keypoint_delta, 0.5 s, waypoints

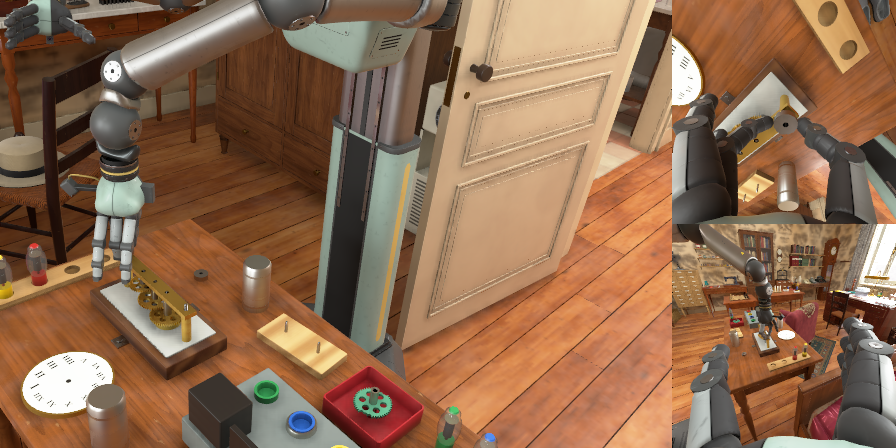R -535 434 1332, 35 7 -93, -93 -8 -35, 126, tips 0 -75 145, 23 74 147, 0 74 147, -23 74 147. L -298 674 958, 0 100 1, 5 -1 100, 26, tips 0 24 145, 23 -80 145, 0 -20 146, -23 -77 145. Base. Camera 791, 5 52 85, 99 -10 0

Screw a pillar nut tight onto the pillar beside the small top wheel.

R500500500 L499500500480500501519500498t500501499i500500500m500498500r500500500 B500500500
